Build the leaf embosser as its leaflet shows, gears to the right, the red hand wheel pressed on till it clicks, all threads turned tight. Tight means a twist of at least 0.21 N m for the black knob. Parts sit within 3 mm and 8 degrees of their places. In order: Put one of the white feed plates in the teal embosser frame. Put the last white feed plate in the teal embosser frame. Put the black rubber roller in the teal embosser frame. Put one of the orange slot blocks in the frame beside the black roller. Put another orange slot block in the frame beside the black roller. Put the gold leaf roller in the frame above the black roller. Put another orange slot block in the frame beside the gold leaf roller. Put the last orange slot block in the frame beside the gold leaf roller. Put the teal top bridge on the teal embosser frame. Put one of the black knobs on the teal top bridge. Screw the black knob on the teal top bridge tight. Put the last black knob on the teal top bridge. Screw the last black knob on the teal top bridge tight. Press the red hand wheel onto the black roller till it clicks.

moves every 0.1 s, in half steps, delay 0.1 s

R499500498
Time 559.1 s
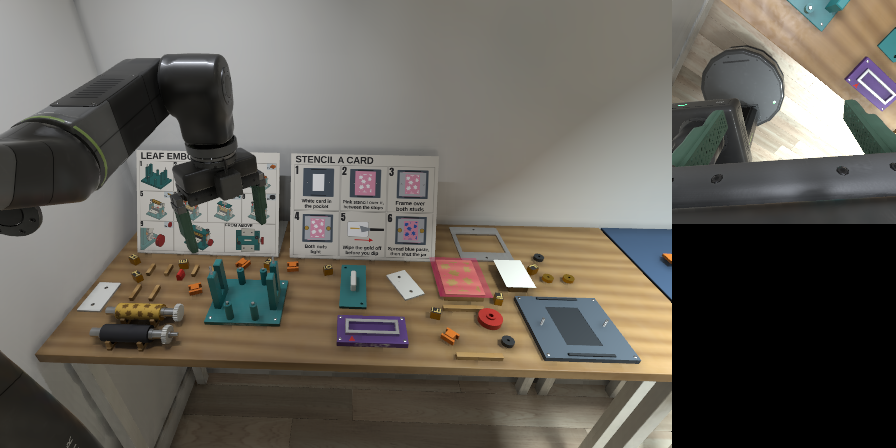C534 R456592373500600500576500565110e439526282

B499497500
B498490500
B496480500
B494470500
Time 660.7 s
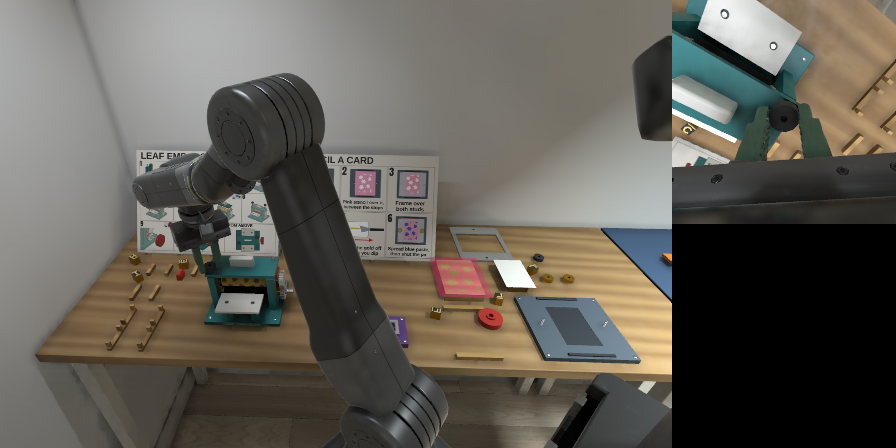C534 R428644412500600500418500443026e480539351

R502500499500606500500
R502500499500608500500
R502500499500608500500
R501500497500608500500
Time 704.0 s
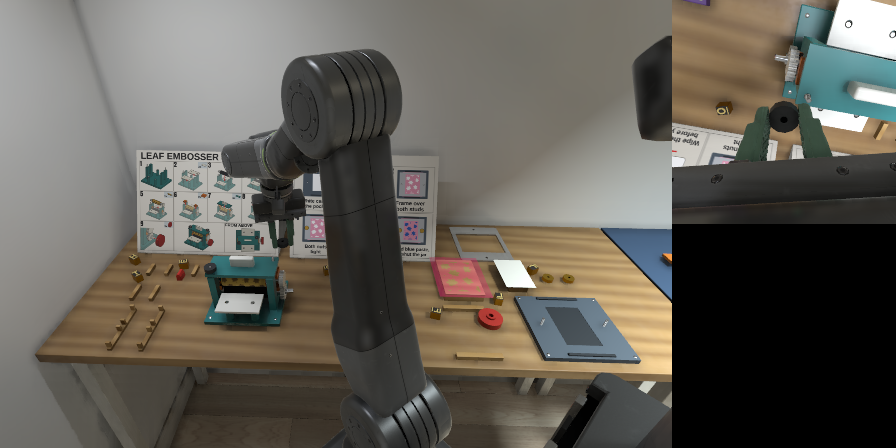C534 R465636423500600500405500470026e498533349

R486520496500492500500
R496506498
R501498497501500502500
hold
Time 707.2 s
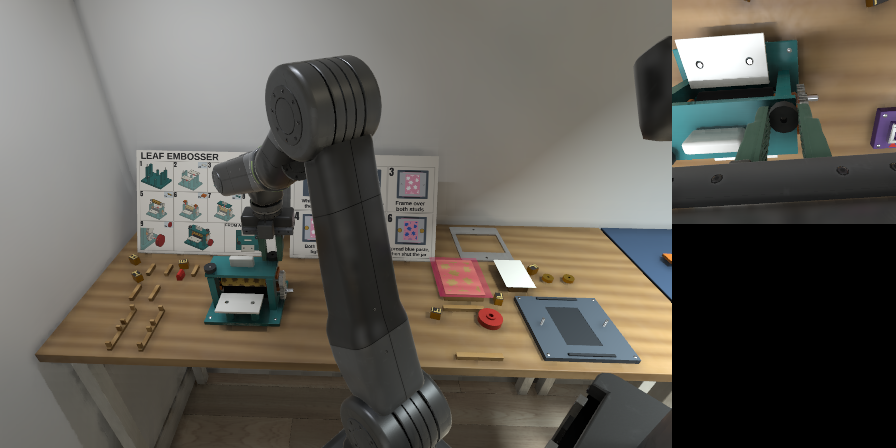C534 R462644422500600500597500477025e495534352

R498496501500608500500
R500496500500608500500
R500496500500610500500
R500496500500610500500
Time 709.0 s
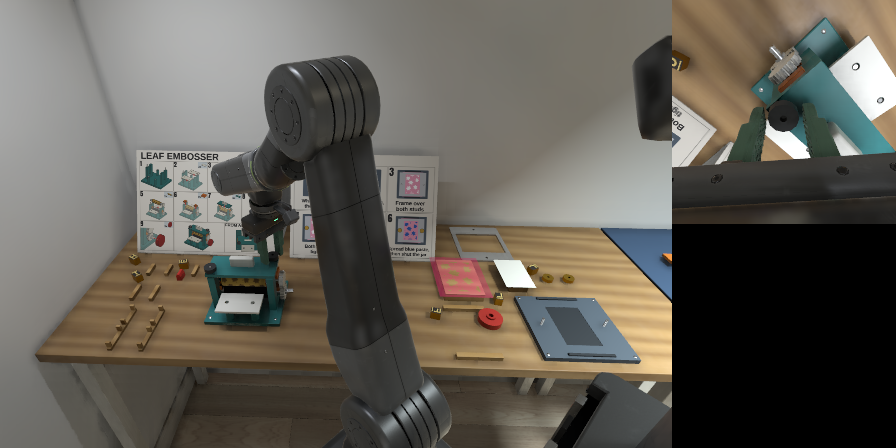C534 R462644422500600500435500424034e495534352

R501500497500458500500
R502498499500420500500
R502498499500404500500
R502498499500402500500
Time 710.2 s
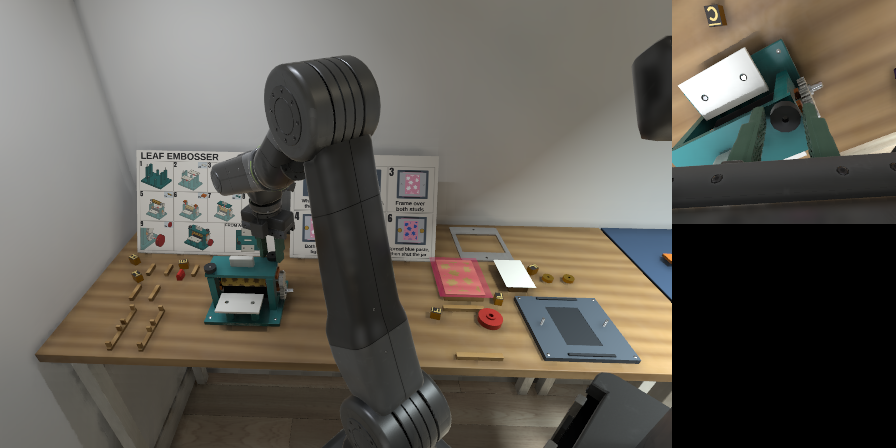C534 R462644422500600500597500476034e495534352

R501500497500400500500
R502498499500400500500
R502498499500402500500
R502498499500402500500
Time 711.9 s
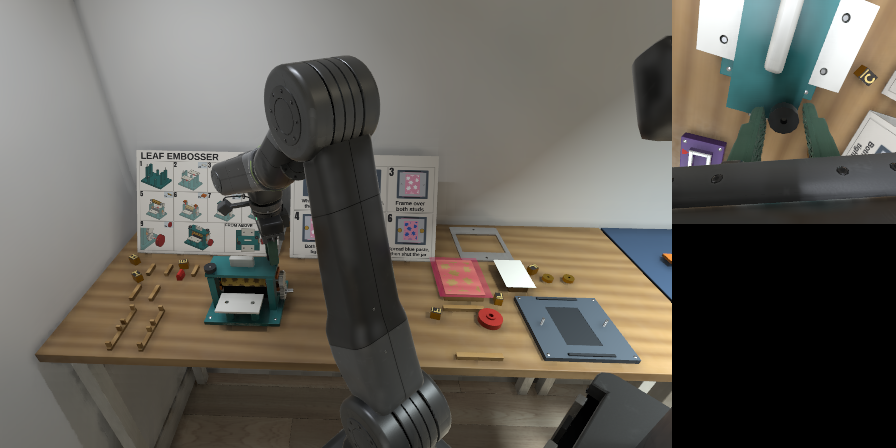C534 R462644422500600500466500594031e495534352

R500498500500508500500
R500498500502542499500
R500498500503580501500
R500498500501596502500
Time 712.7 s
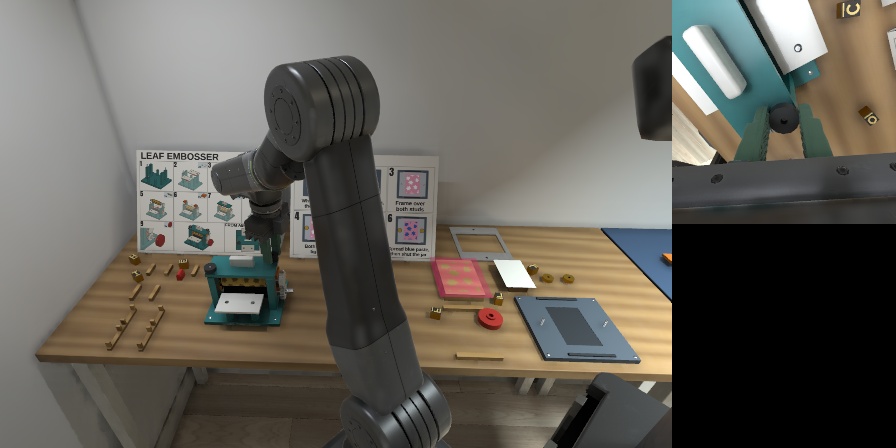C534 R462644422500600500559500580027e495534352

R501498497500600500500
R501498497500598500500
R501498497500598500500
R500498496500600500500
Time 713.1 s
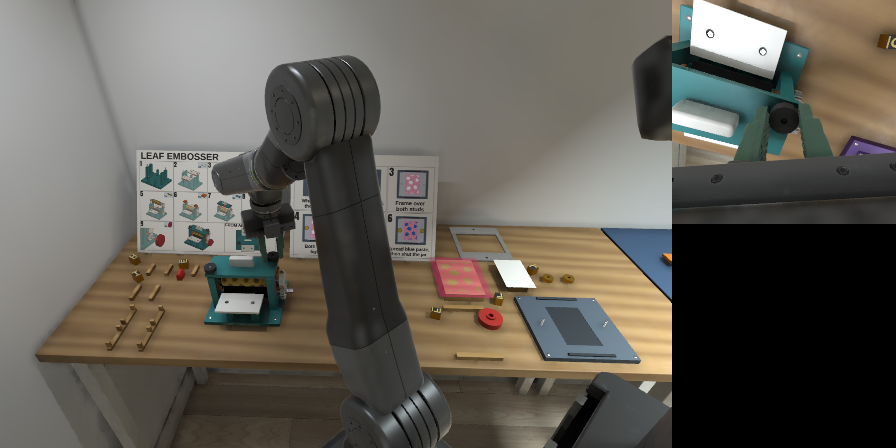C534 R462644422500600500596500527027e495534352

R498498497500600500500
R498498497500598500500
R498498497500598500500
R498498497500600500500
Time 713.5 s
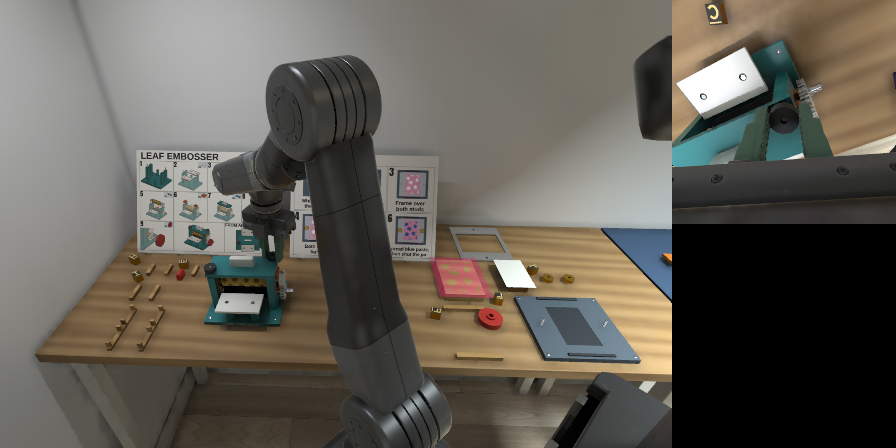C534 R462644422500600500583500445027e495534352

R498498497500600500500
R496498498500598500500
R496498498500598500500
R496498498500600500500
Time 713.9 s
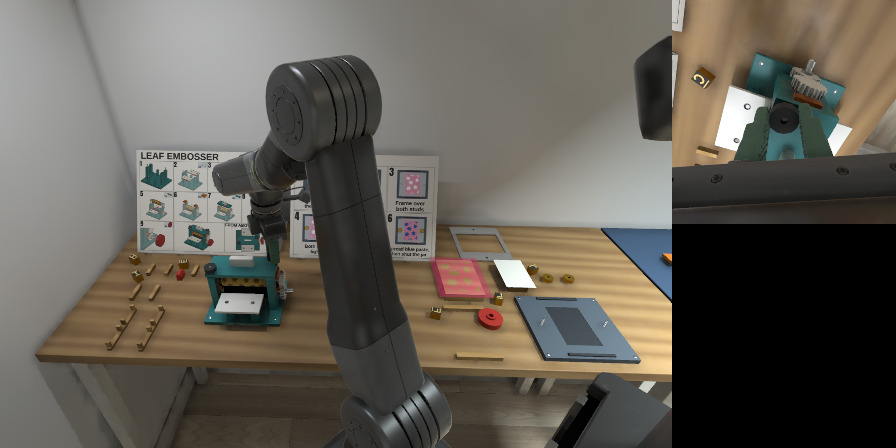C534 R462644422500600500522500403027e495534352

R496498498500600500500
R496498498500600500500
R497498499501592502500
R497498499501556502500
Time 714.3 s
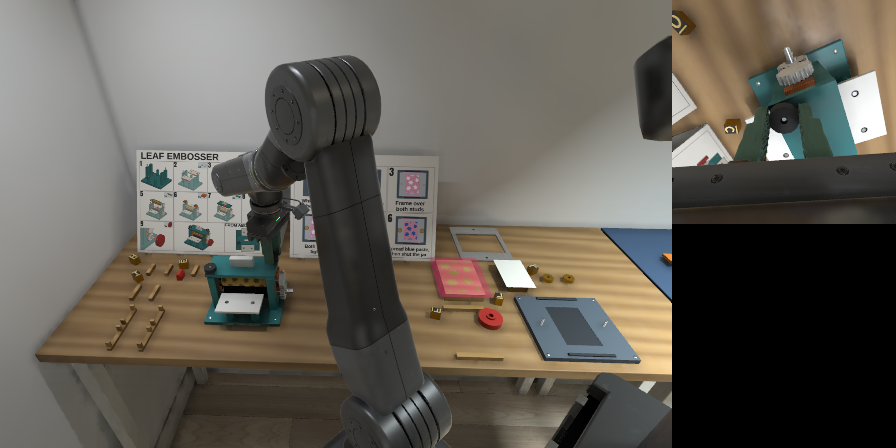C534 R462644422501600500449500414027e495534352

hold
hold
R497498499501500502500
hold
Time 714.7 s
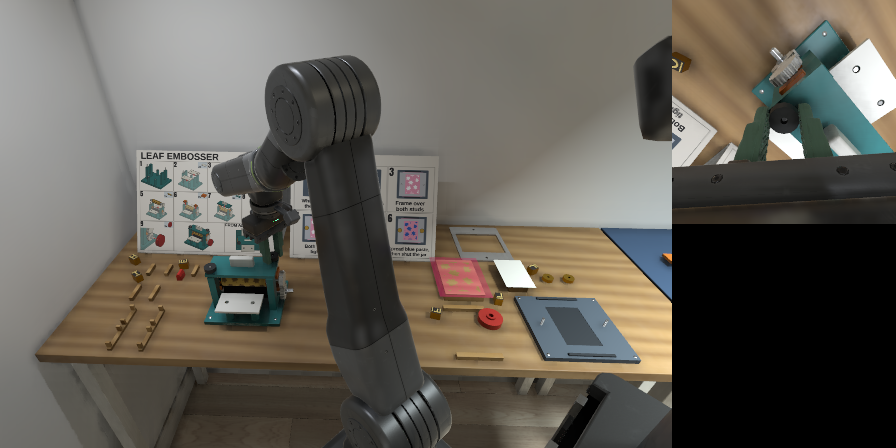C534 R462644422500600500436500424027e495534352

R497498499500500500510
R497498499500498500507
R497498499501498502500
hold
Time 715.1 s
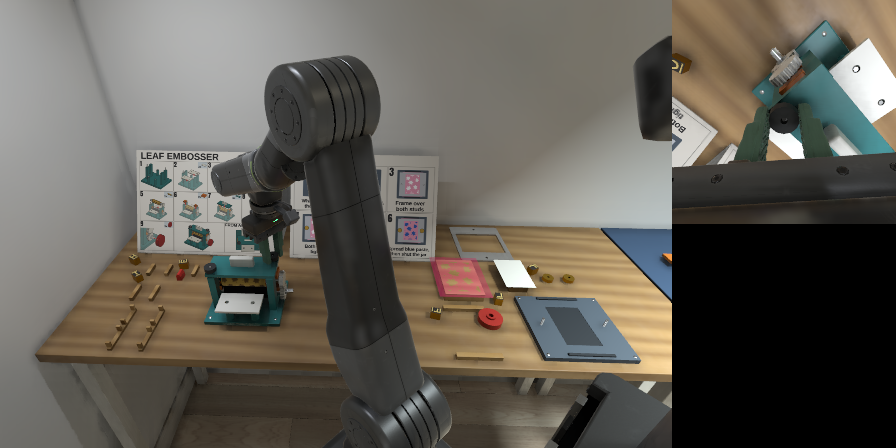C534 R462644422501600500435500424036e495534352

R500500500500492500500
R500500500500454500500
R501498497500412500500
R501498497500394500500
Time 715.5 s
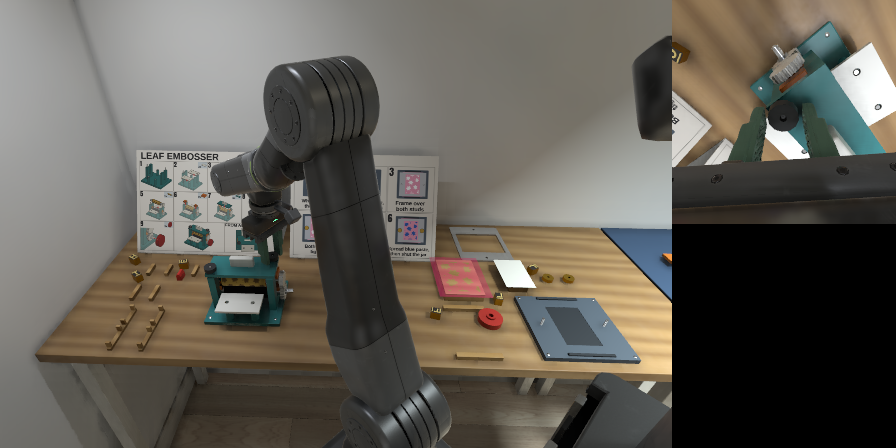C534 R462644422500600500456500410034e495534352

R502498499500392500500
R502498499498392501500
R501498497498392501500
R501500497500394500500
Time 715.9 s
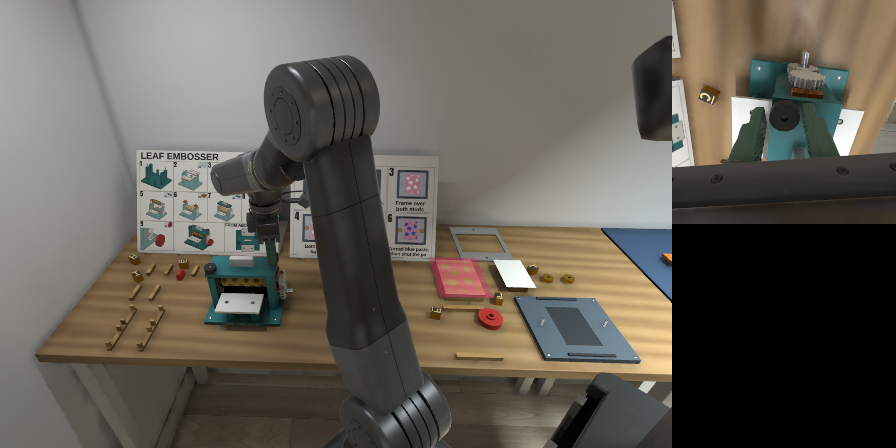C534 R462644422500600500536500407034e495534352

R502500499500392500500
R502498499500392500500
R502498499500392500500
R501498497500392500500
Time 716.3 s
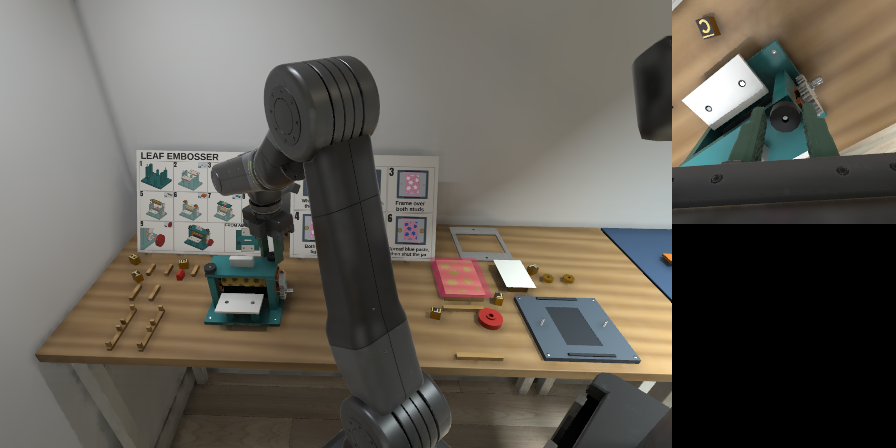C534 R462644422500600500593500464034e495534352

R501500497500392500500
R501500497500392500500
R502498499500392500500
R500498500500392500500
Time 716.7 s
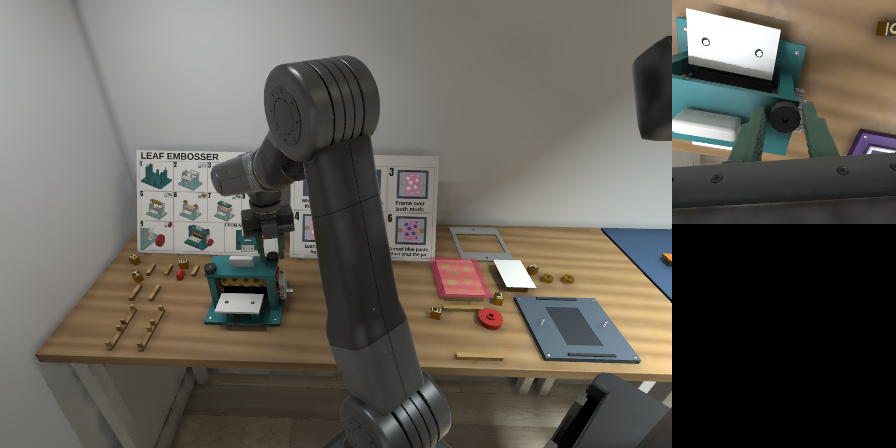C534 R462644422500600500594500535034e495534352

R500498500500392500500
R501498497500392500500
R501498497500392500500
R501500497500392500500
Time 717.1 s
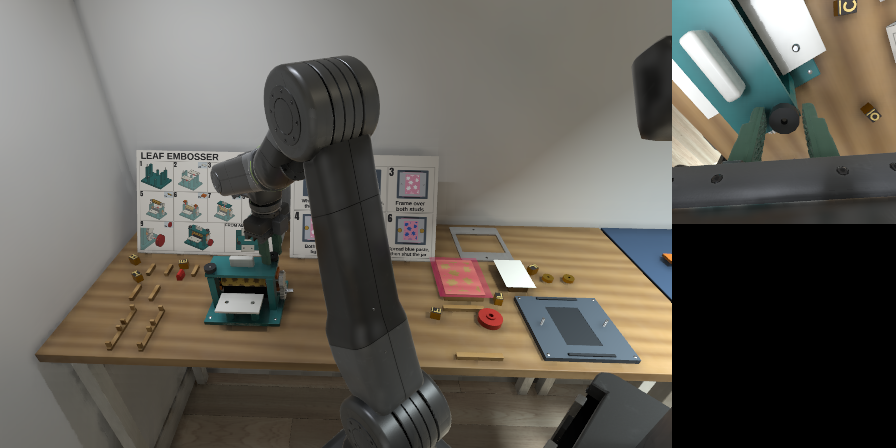C534 R462644422500600500538500593034e495534352

R502500499500392500500
R502498499500394500500
R502498499500394500500
R501498497500392500500
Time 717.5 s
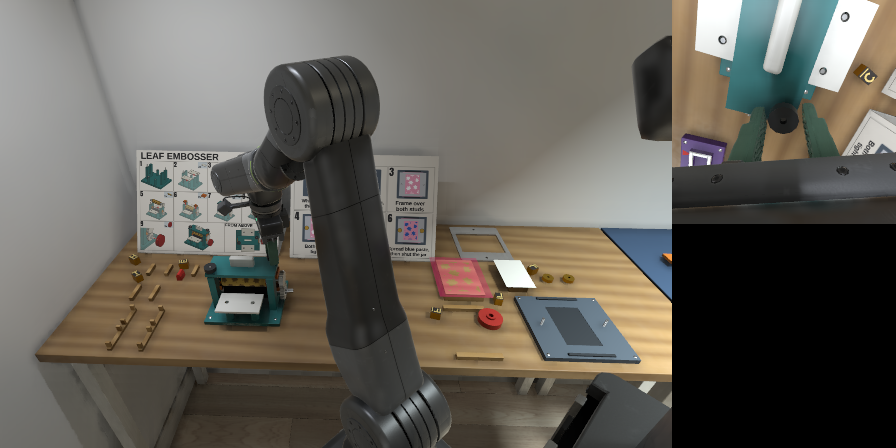C534 R462644422500600500448500586034e495534352

R501498497500398500500
R502498499501438502500
R502500499501480502500
hold
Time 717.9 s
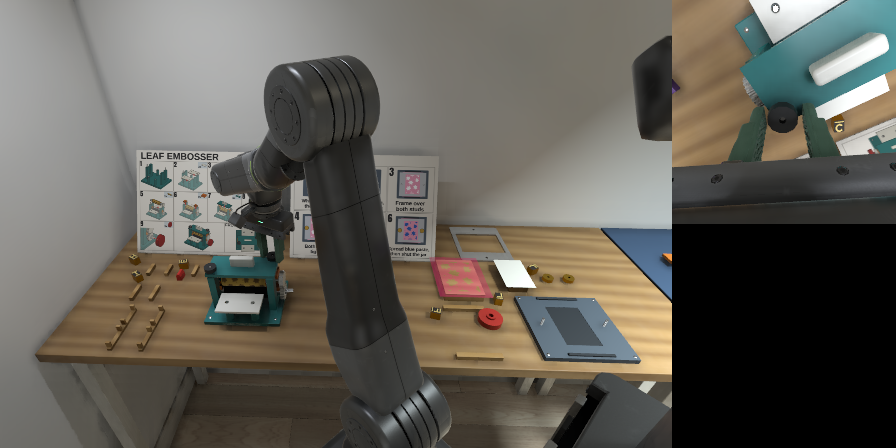C534 R462644422500600500410500543034e495534352

R499498498500500500482
hold
hold
hold
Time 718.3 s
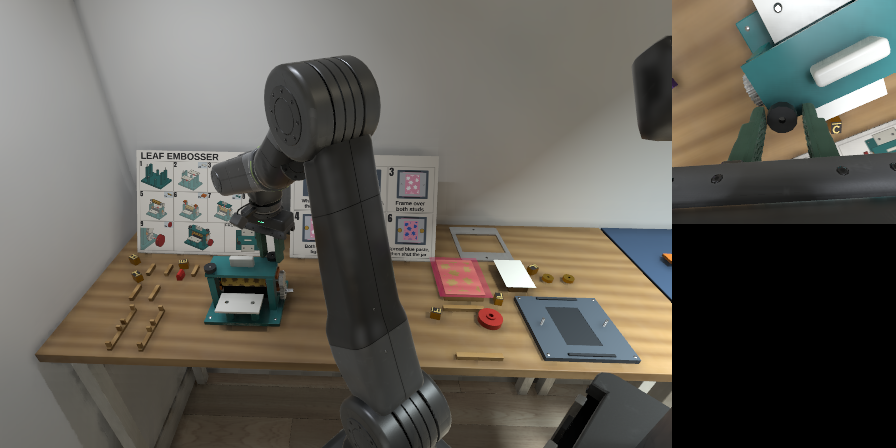C534 R462644422500600500409500542034e495534352

hold
hold
R500500500500508500500
R500500500500546500500
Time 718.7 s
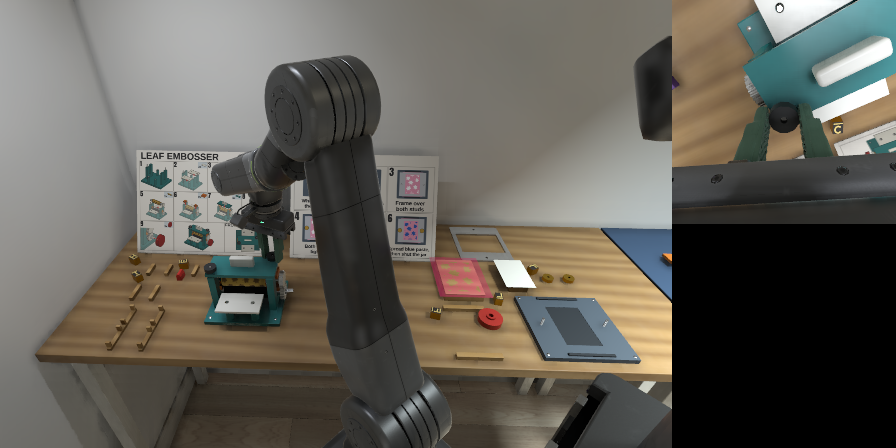C534 R462644422500600500410500543027e495534352

R500500500501586502500
R500500500500606500500
R500500500500608500500
R500500500500608500500
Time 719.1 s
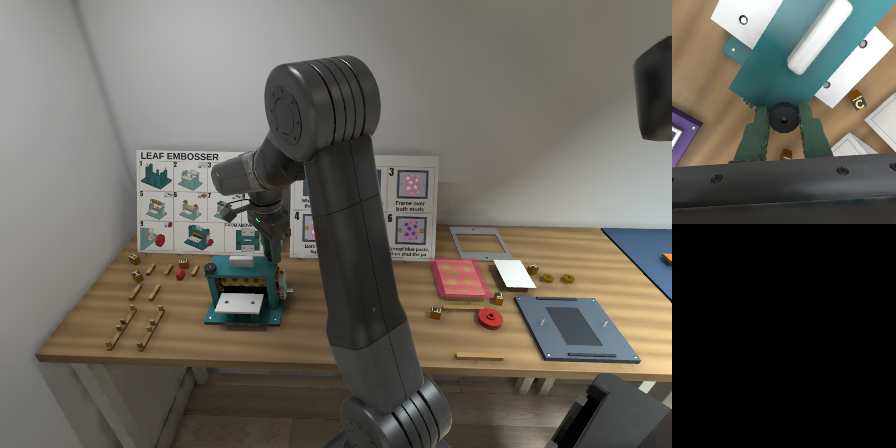C534 R462644422500600500445500584027e495534352

R499500498500608500500
R499500498500608500500
R499500498500608500500
R499500498500608500500
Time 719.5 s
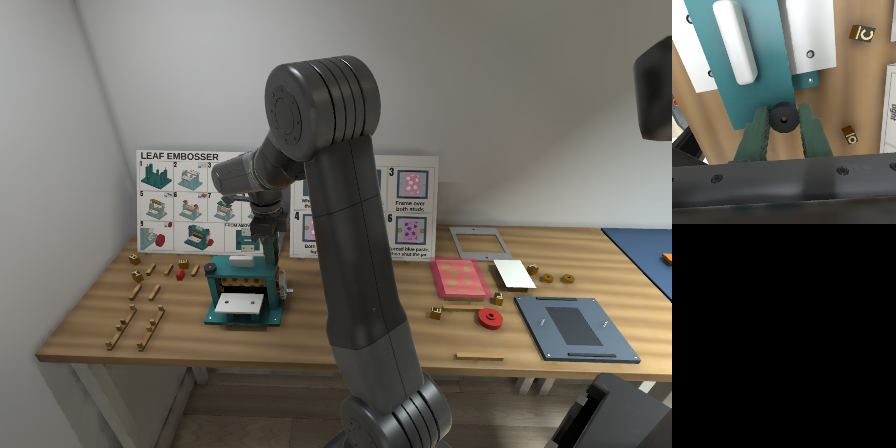C534 R462644422500600500534500594027e495534352

R499500498500608500500
R499500498500608500500
R499500498500608500500
R499500498500608500500
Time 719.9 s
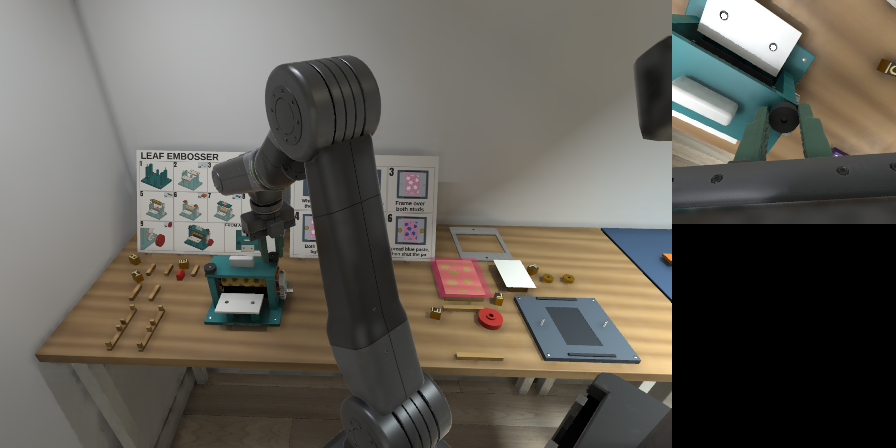C534 R462644422500600500592500538027e495534352

R499500498500608500500
R499500498500608500500
R498500497500608500500
R498500497500608500500
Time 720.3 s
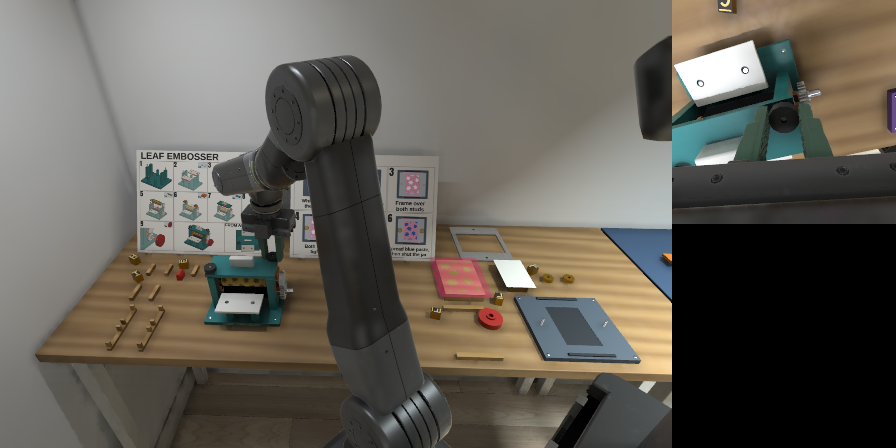C534 R462644422500600500591500458027e495534352

R498500497500608500500
R498500497500608500500
R496500498500608500500
R496500498500608500500
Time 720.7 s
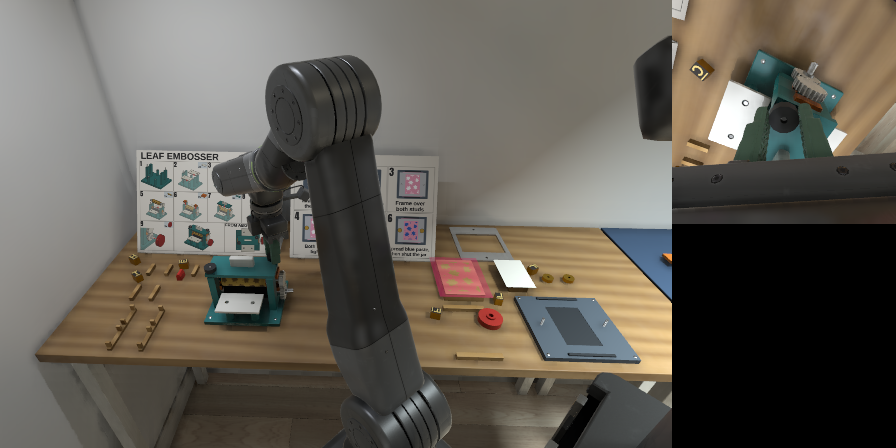C534 R462644422500600500530500405027e495534352

R497500499500608500500
R497500499501608502500
R497500499501600502500
R497500499501562502500
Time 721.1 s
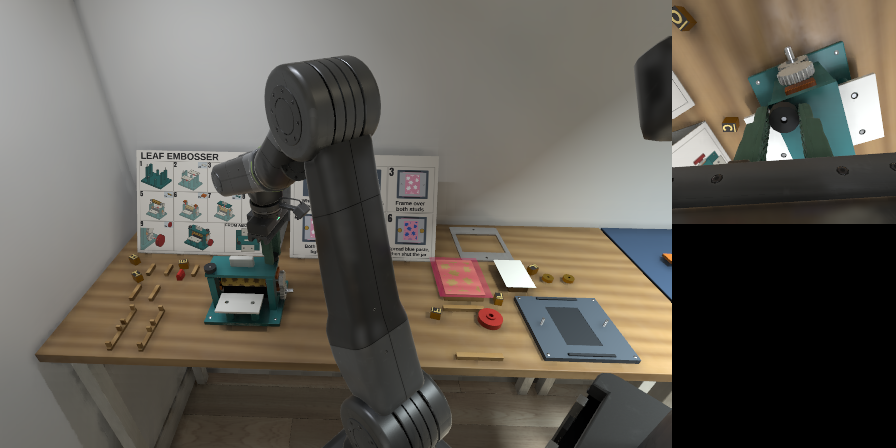C534 R462644422500600500451500413027e495534352

R497500499501522502500
hold
hold
R497500499500498500510
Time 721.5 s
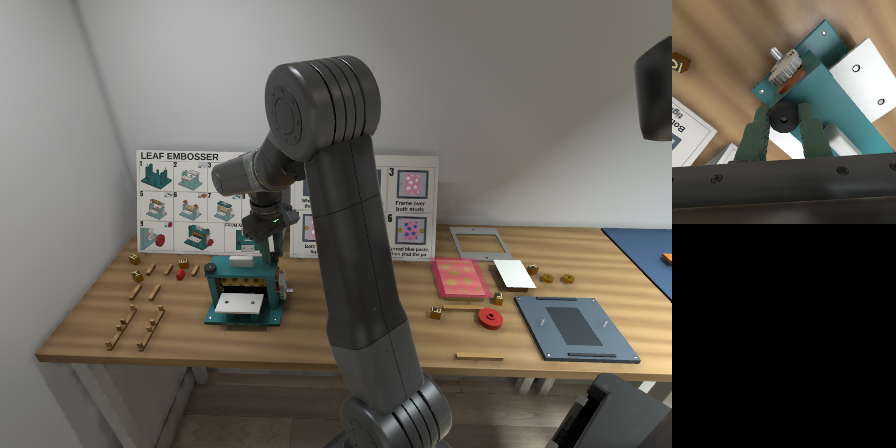C534 R462644422500600500435500424027e495534352

R497500499500498500507
hold
hold
R499500498501492502500
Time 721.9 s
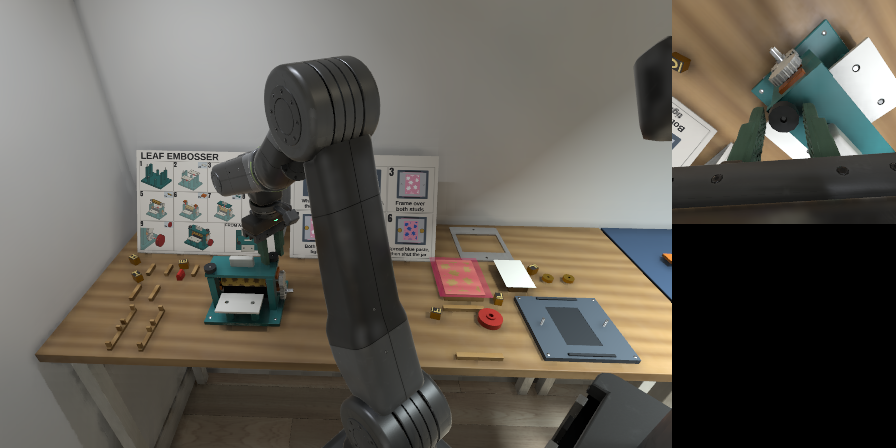C534 R462644422501600500435500424037e495534353

R501498497501454502500
R502498499500414500500
R502498499500396500500
R502498499500392500500
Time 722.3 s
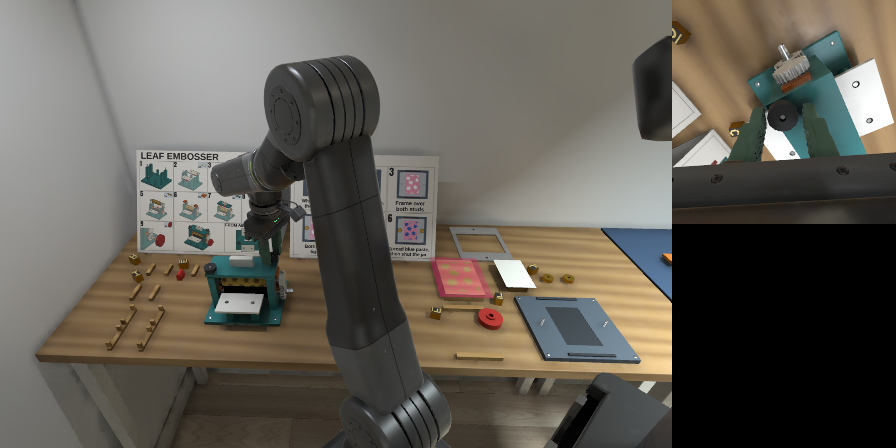C534 R462644422500600500475500403034e495534352

R501498497500392500500
R501500497500394500500
R502500499500394500500
R502498499500392500500
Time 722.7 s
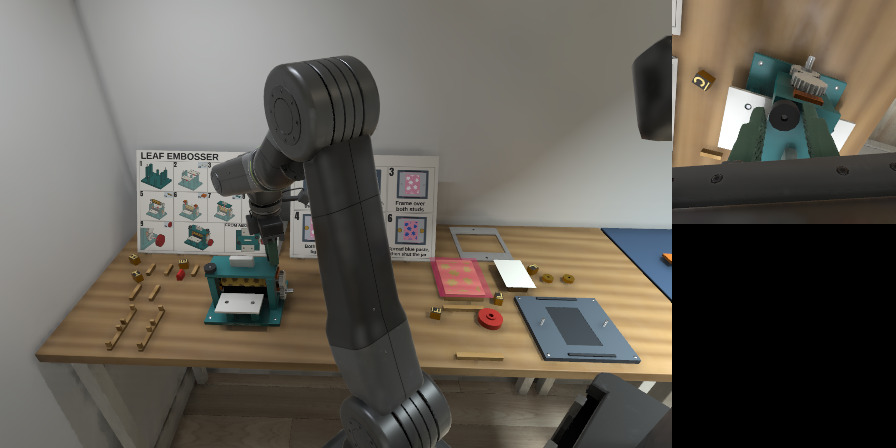C534 R462644422500600500545500411034e495534352

R502498499500392500500
R501498497500394500500
R501498497500394500500
R501498497500392500500
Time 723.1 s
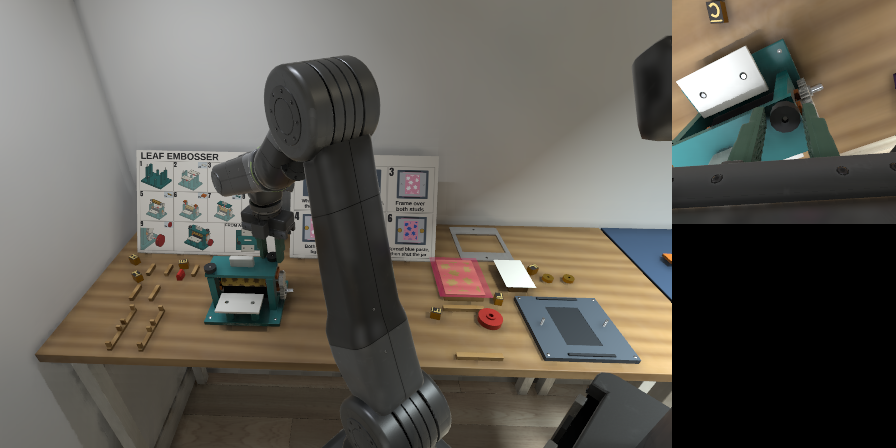C534 R462644422500600500596500472034e495534352

R502500499500392500500
R502500499500394500500
R500498500500394500500
R499498498500392500500
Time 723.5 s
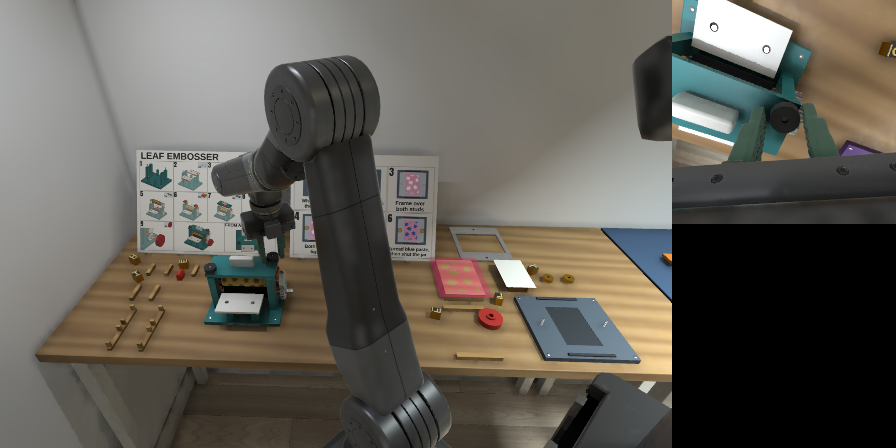C534 R462644422500600500580500560034e495534352

R501498497500392500500
R502500499500394500500
R502500499500394500500
R502498499500392500500
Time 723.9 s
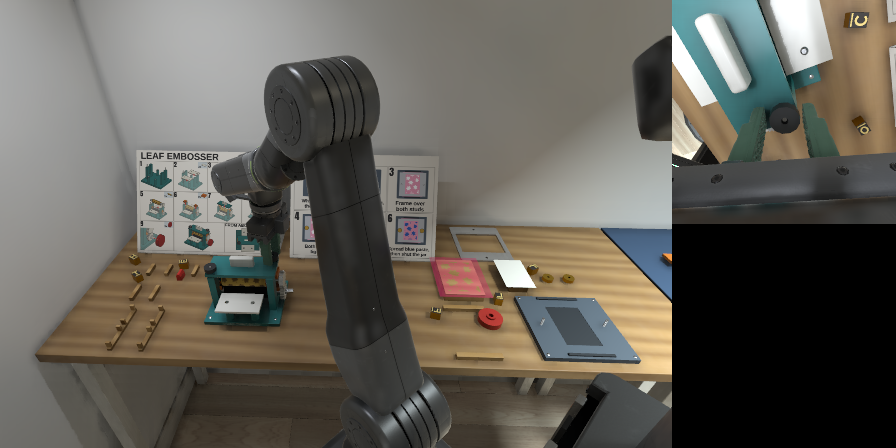C534 R462644422500600500511500599034e495534353

R501498497500392500500
R501498497501394502500
R501500497501394502500
R502498499502392499500
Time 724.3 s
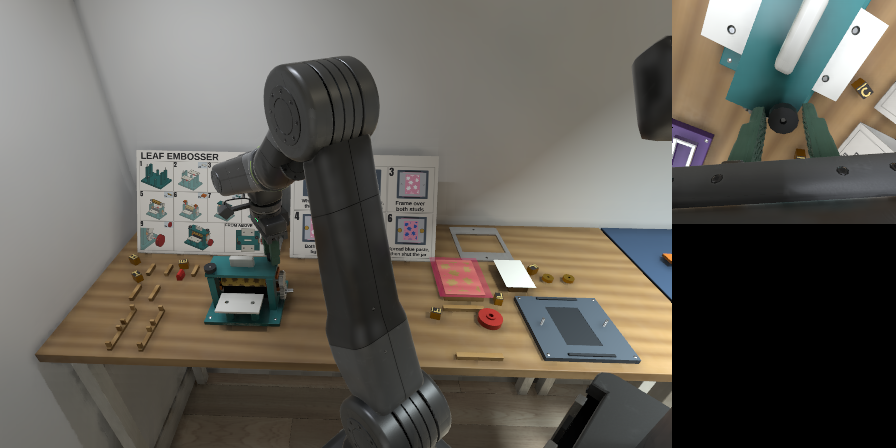C534 R462644422500600500434500576034e495534352

R502498499502392499500
R501498497500394500500
R502498499500394500500
R500498500500400500500
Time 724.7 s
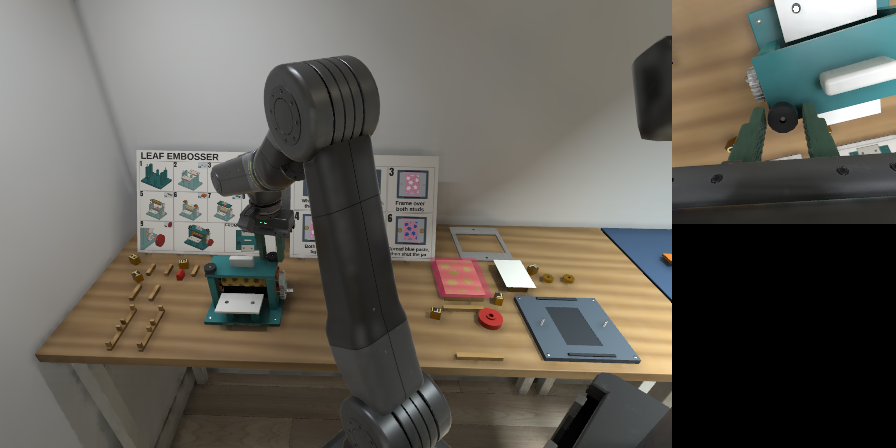C534 R462644422500600500401500513034e495534352

R499500498500438500500
R501500497
hold
R502498499500500500482
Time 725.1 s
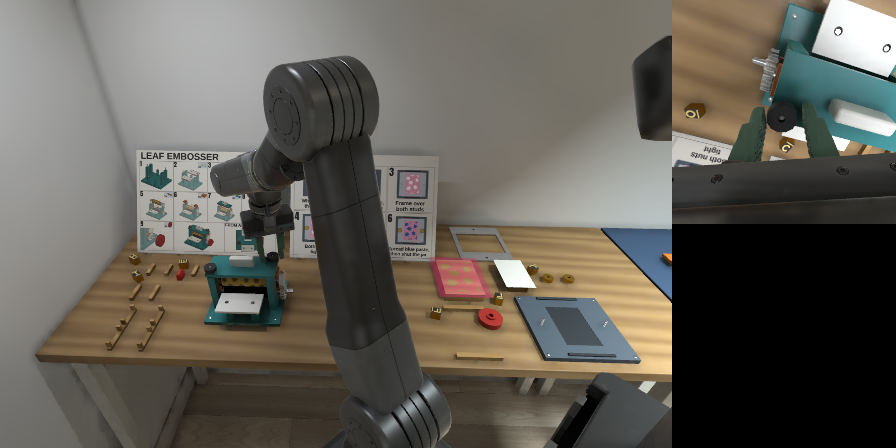C534 R462644422500600500406500466034e495534352

hold
hold
hold
hold
hold
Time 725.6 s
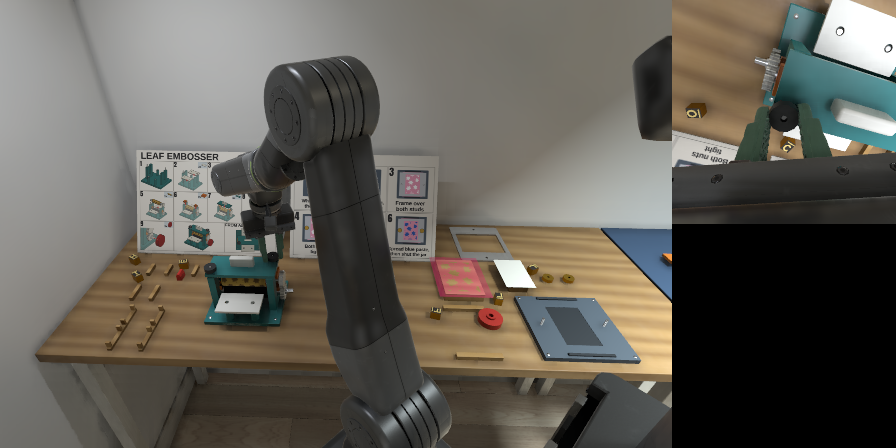C534 R462644422501600500406501466025e495534353

R499498498501508502500
R499498498501546502500
R499498498501586502500
R499498498501604502500
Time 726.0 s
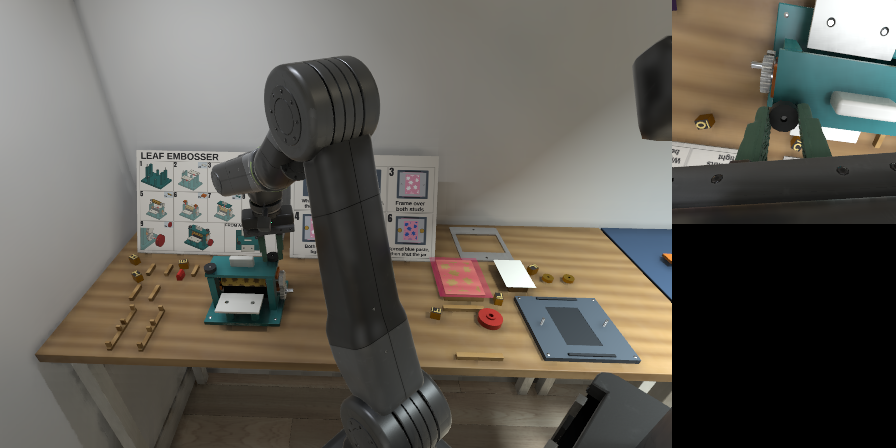C534 R462644422501600500400501499025e495534353

R498498497501608502500
R498498497501608502500
R498500497501608502500
R498500497501608502500
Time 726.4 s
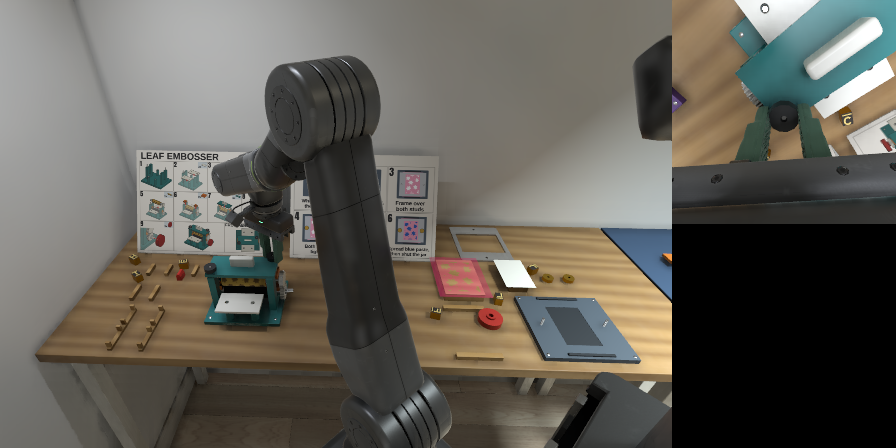C534 R462644422500600500431500573025e495534353

R498500497500608500500
R496500498500608500500
R497498499500608500500
R497498499500608500500
